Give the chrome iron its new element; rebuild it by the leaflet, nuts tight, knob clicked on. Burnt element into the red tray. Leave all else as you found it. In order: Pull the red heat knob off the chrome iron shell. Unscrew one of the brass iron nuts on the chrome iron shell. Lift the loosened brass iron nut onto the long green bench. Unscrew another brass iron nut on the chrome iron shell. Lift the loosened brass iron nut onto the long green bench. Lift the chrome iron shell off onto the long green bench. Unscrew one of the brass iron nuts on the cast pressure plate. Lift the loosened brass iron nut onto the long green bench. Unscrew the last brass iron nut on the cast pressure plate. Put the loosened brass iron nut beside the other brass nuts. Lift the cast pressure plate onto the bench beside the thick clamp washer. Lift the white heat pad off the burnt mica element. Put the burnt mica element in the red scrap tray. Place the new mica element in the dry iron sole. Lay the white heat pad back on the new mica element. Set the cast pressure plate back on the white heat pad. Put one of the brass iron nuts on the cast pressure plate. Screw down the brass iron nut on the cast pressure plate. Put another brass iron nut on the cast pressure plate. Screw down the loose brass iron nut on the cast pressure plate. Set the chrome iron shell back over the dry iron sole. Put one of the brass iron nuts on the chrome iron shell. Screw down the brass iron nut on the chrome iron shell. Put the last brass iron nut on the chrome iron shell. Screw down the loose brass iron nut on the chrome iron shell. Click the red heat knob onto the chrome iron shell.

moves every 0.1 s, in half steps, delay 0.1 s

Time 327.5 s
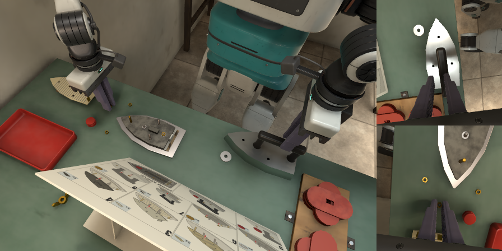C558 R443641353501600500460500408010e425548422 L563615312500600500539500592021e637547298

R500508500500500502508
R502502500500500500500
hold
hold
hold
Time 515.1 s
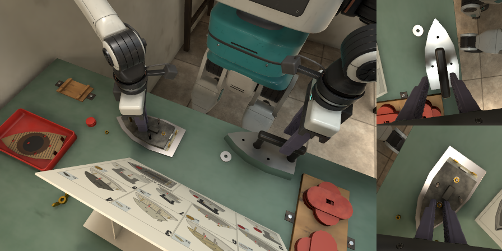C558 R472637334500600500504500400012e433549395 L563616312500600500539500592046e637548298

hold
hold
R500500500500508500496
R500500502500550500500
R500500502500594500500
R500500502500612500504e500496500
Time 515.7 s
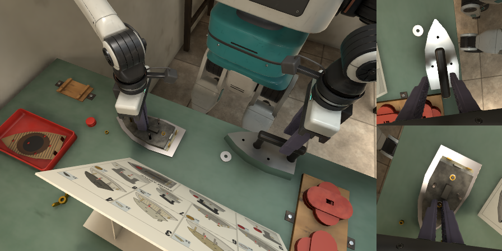C558 R472637334500600500478500402009e433549395 L563616312500600500539500592046e637548298

R500500502500608500510
R500500502500566500506
R500500500500514500500
R500500500500456500500
R500500498500408500500e500498500
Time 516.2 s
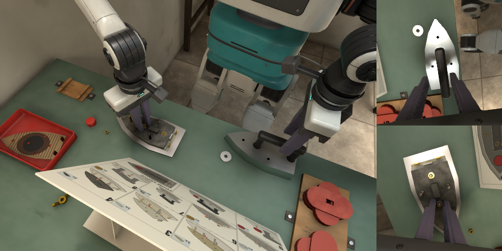C558 R472637334500600500430500428015e433549395 L563616312500600500539500592046e637548298

R500500498500390500500
R500500498500394500500
R500500500500434500500
R500498498500476500485
hold
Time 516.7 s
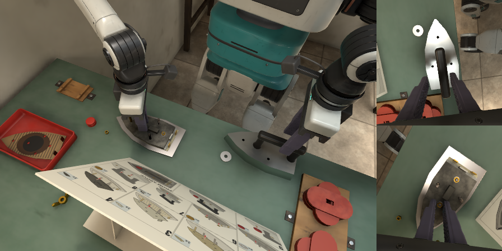C558 R472637334500600500502500400015e433549395 L563616312500600500539500592046e637548298

R500500500
hold
hold
hold
hold
hold
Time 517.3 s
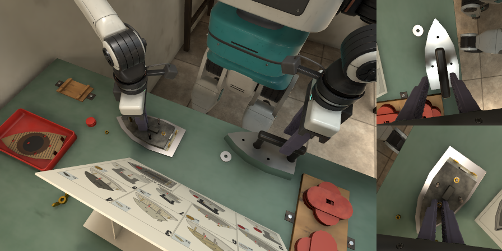C558 R472636334500600500503500400010e433549395 L563616312500600500539500592046e637548298

R500500502500532500500
R500500502500560500500
R500500502500542500500
R500500502500514500500
hold
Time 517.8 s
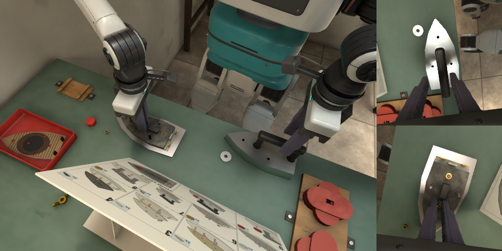C558 R472636334500600500475500403010e433549395 L563616312500600500539500592046e637548298

hold
R500500502502532500500e502494498
R500500502502560500500
R500500502500544500500
hold
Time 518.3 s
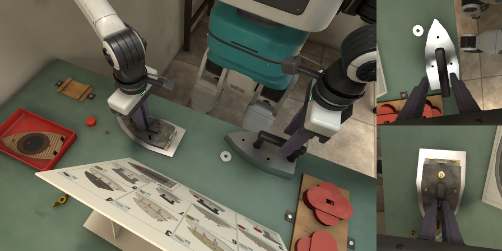C558 R472636334500600500450500414010e433549395 L563616312500600500539500592046e637547298

hold
hold
R500500502500532500500
R500500502500560500500
R500500502502544500500e502496498
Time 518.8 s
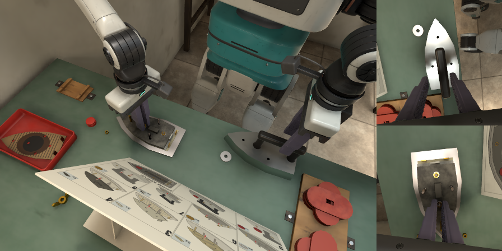C558 R472636334500600500434500425010e433549395 L563616312500600500539500592046e637548298

hold
R500500500500502500500
hold
R500500500500500500510
R500500500500500500506
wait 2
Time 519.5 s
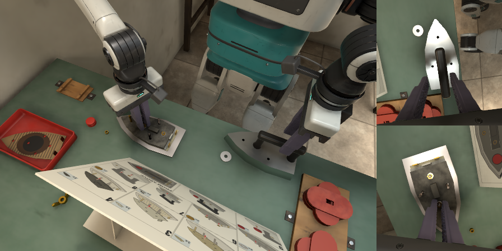C558 R472636334500600500425500434010e433548395 L563616312500600500539500592046e637547298

hold
hold
R500500500500492500500
R500500500500450500500
R498500500500408500500
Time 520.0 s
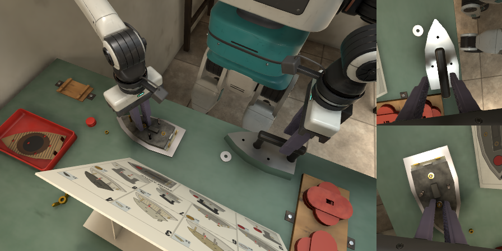C558 R472636334500600500430500428016e433548395 L563616312500600500539500592046e637547298

R500500498500390500500e502502498
R499500496500394500500
R500500498500434500500
R500500500500476500484
hold
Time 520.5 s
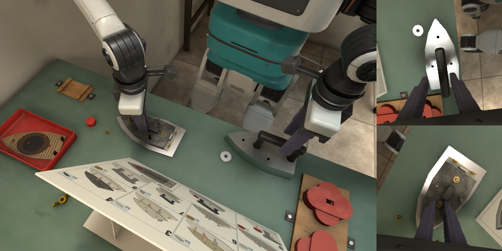C558 R472637334500600500502500400016e433549395 L563616312500600500539500592046e637548298

hold
hold
hold
hold
R500500500500532500500
R500500502500560500500
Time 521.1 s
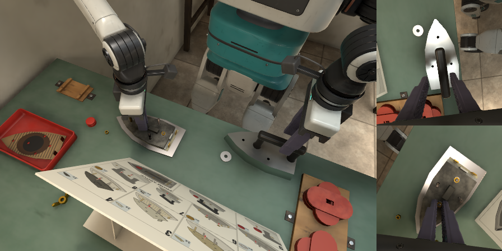C558 R472637334500600500500500400010e433549395 L563616312500600500539500592046e637548298

R500500500500544500500
hold
R500500500
hold
R500500500500506500500
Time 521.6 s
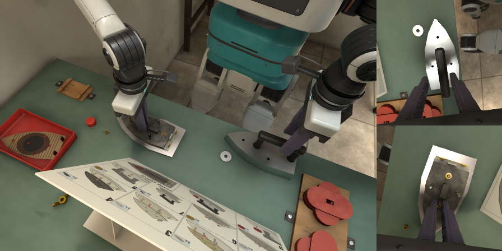C558 R472637334500600500474500403010e433550395 L563616312500600500539500592046e637548298

R500500500500532500500e502490500
R500500502500556500500
R500500500500542500500
R500500500500516500500
hold
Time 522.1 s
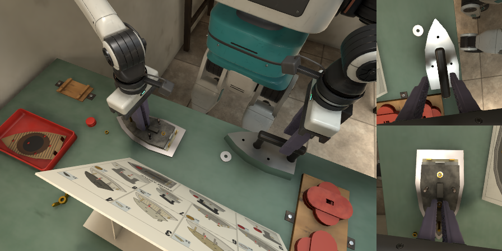C558 R472637334500600500448500415010e433548395 L563616312500600500539500592046e637548298

hold
R500500502500532500500
R500500502500560500500
R500500502500544500500
hold
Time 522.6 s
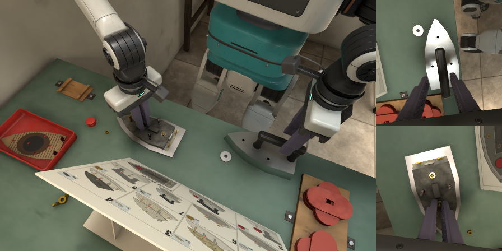C558 R472637334500600500427500432010e433548395 L563616312500600500539500592046e637548298

hold
hold
R500500500500500500510
R500500500500500500506
hold
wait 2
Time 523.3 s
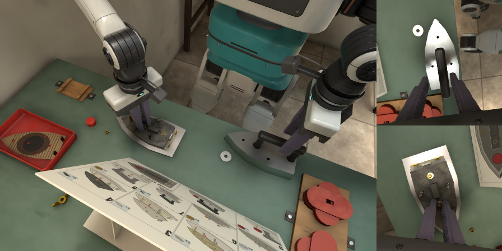C558 R472637335500600500425500434020e433548395 L563616312500600500539500592046e637548298

hold
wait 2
R500500500500452500500
R500500498500404500500
R498500498500388500500e500498500
R500500498500394500500
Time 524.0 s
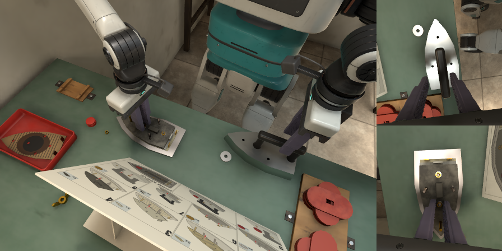C558 R472637334500600500453500412016e433549395 L563616312500600500539500592046e637548298

R500500500500432500500
R500500500502476500484
R500500500500496500500
R500500500500500500500
hold
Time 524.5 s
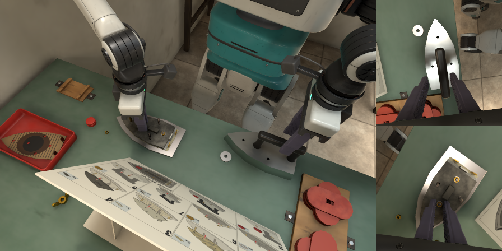C558 R472636334500600500503500400016e433549395 L563616312500600500539500592046e637548298

hold
hold
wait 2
R502500502500532500500
R500500502500560500500
R500500502500544500500
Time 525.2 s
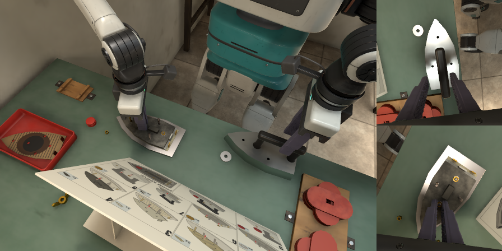C558 R472636334500600500493500400009e433549395 L563616312500600500539500592046e637548298

hold
R500500500
hold
R500500500500506500500
R500500500500534500500
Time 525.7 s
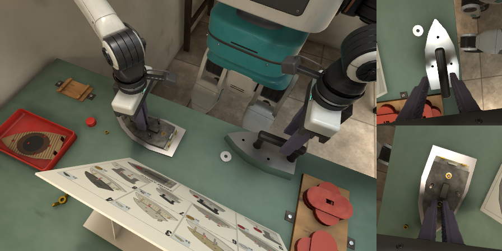C558 R472636334500600500474500403009e433549395 L563616312500600500539500592046e637548298

R500500502500558500500
R500500500500542500500
R500500500500516500500
hold
hold
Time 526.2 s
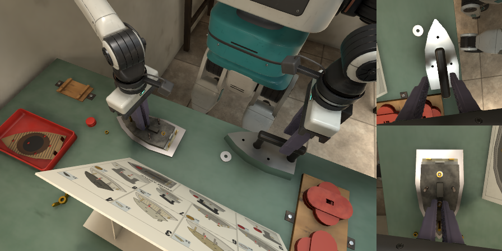C558 R472636335500600500447500415010e432549395 L563616312500600500539500592046e637548298

R500500500500500500510
R500500500500500500506
hold
hold
hold
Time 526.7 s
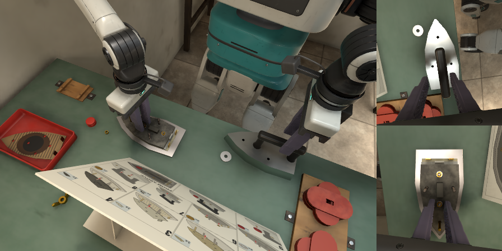C558 R472637335500600500447500415019e432549395 L563616312500600500539500592046e637548298

hold
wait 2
R500486500 L500498510
R498472500500498500504e501480504 L501496522
R489458498500490500500 L500496518
R476454493500478500500
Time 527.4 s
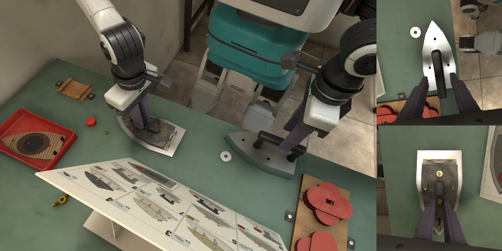C558 R472632334500600500448500414016e432547396 L564615315500600500539500592046e637547298

R457466489500462500500
R437484485502448500500
R427498483502438500500
R422508482500434500500
R420510481498432500500
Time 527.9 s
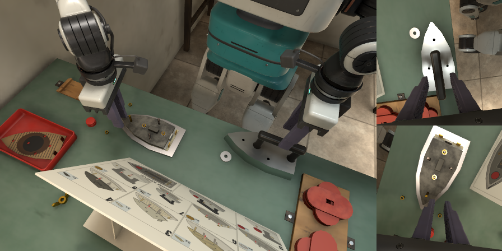C558 R457627331501600501491501400020e431546400 L563615316500600500539500592046e637547297

R420510481498430502500
R420510481500430502500
R420512481500430500500e503508493
R420512481498430500500
R422510480498430502500
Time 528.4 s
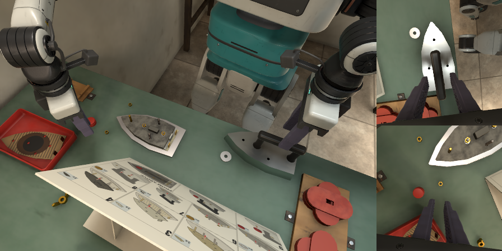C558 R434630325501600500554500416020e430550400 L563615316500600500539500592046e637547297

R424510482500434502500
R429508483500438502500
R446508485498450502500
R463504490498466502500
R481502496498484502500
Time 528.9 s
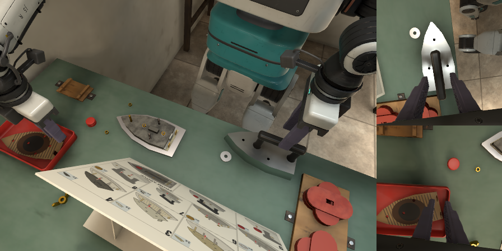C558 R416632321501600500590500456020e433554394 L563615316500600500539500592046e637547297

hold
R500500500500500500500
hold
hold
L500520498
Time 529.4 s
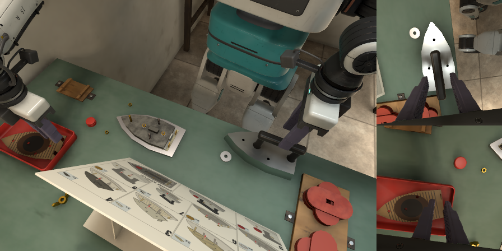C558 R415632321500600500591500460020e433555393 L563615316500600500539500592046e637547297

L500538498
L500544498
L500538500
L500524500
hold
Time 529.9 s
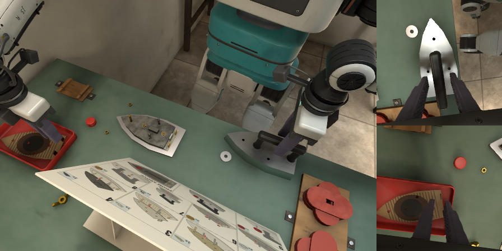C558 R415632321500600500591500460020e433555393 L563624315500600500539500592046e636551297

hold
L500498500500500500460
L500500500500500500460
L500500500500500500460
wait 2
L500500500500500500471
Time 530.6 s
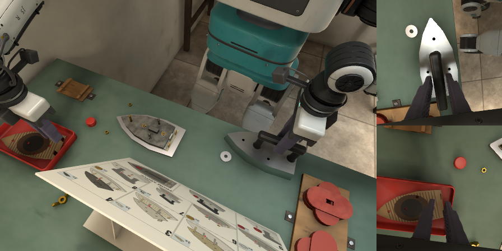C558 R415632321500600500591500460020e433555393 L563625315500600500539500592022e636552297

hold
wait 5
L500494500
L498486500
L483468506
L462454512
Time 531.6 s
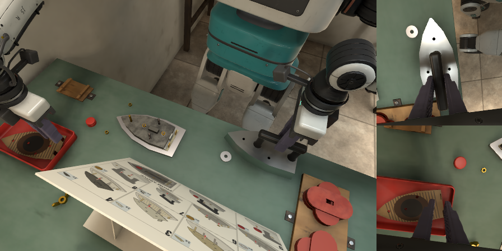C558 R415632321500600500591500460020e433555393 L563623315500600500539500592022e636551297

L433460523e418464479
L407472533
L388476539
L376476543
L372476544
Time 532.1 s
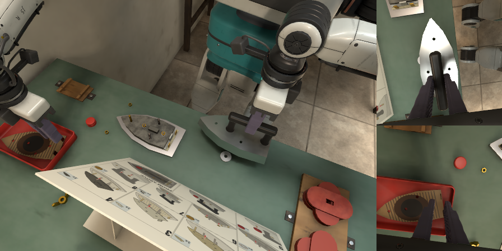C558 R415632321500600500591500460020e433555393 L539614323501600500539500592022e611544292

L372478544
L372482544
L374488544e379486547
L378494541
L385498537
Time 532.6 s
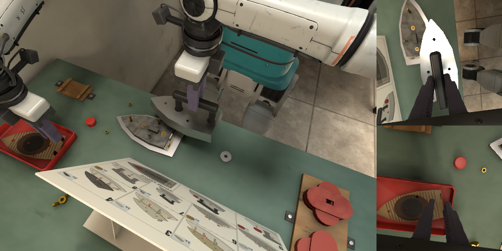C558 R415632321500600500591500460020e433555393 L505609336501600500539499592022e573540299

L410500530
L440500517
L471500506
hold
hold
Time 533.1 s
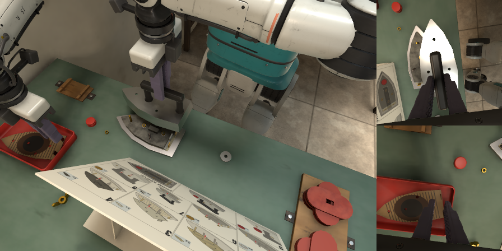C558 R415632321500600500591500460020e433555393 L487609342500600500539500592022e555541311

hold
hold
hold
L491498479
L483498459498500500500
L481498449
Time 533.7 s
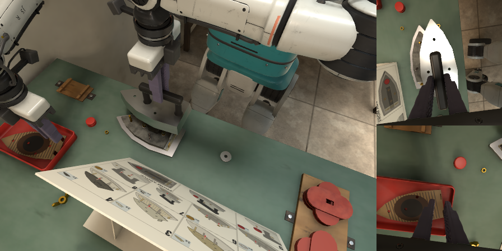C558 R415632321500600500591500460020e433555393 L486609339500600500539500592022e556541310

L481502451498502502500
R500500500 L487516468
L493530485
L497534495
L500530498
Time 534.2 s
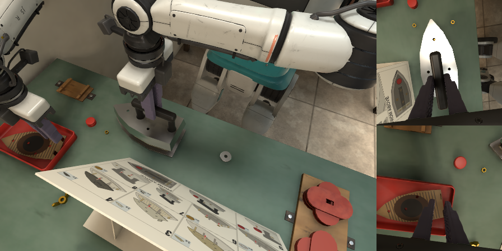C558 R415632321500600500591500460020e433555393 L482614330499600499540501592022e555544310

L500522500
L500516500
L500514500
L500512500
L500506500
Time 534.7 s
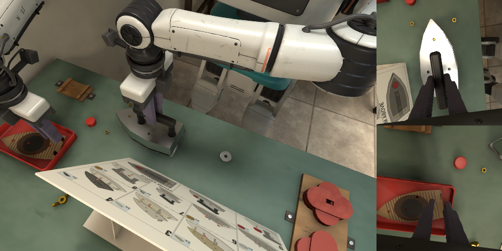C558 R415632321500600500591500460020e433555393 L482620330499600499540501592022e555547309

hold
hold
L500504500
L500510500500500500524
L500508500
hold
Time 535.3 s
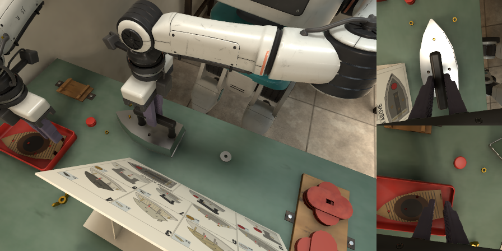C558 R415632321500600500591500460020e433555393 L482622330499600499540501592022e555548309

hold
hold
hold
hold
hold
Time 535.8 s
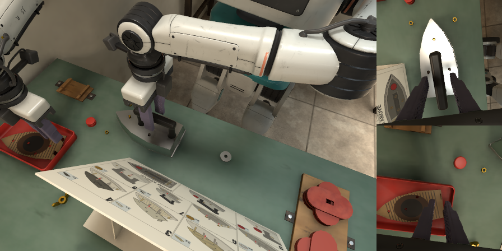C558 R415632321500600500591500460020e433555393 L482622330499600499540501592046e555548309

L500474500
R504500501 L504450499
R531498510 L522448497
R563498519502500500500 L546460496
R601508529504500499500 L582484492
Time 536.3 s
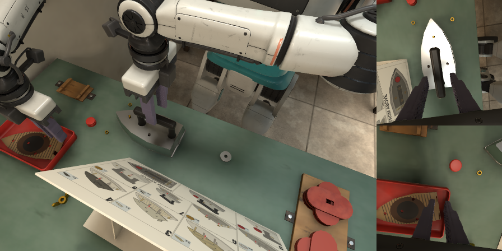C558 R420632322500600500591500460020e432554394 L486613329499600499540501592046e557544308

R620518535505500497500 L612510490
R602524529 L628532488502500498500
R568526522503500497500e500498500 L634546487
R534518513e501500496 L637552489
R511506502 L639554488
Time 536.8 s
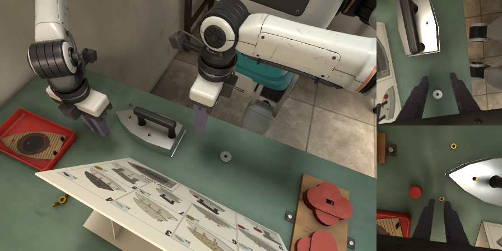C558 R444637329501600504592500460020e430553399 L518619326498600499540502592046e582544295

R502502500 L635554489
L625552489
L596540491
L567526496501500496500
L532514497e526498505
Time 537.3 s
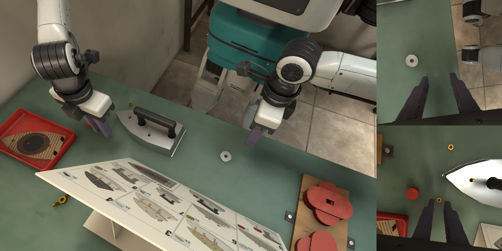C558 R445638329502600504592500460020e430554399 L549631324499600500540501592046e615551291

L510506498e506494501
hold
hold
hold
L500500500
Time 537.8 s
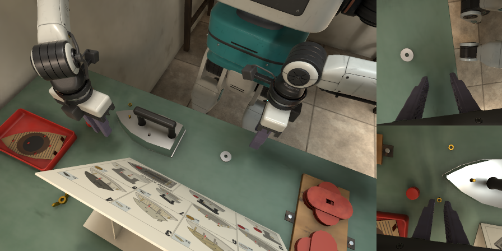C558 R445638329502600504592500460020e430554399 L552632324500600500540500592046e618551291

R500510500
R500526502
R498528502500498500480
R500514500
hold
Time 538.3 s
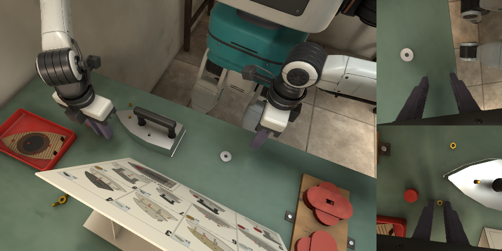C558 R444642330502600504592500460020e430556399 L552632324500600500540500592046e618551291

R500500500
hold
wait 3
R500496500
R502490500
R512468497500498500500
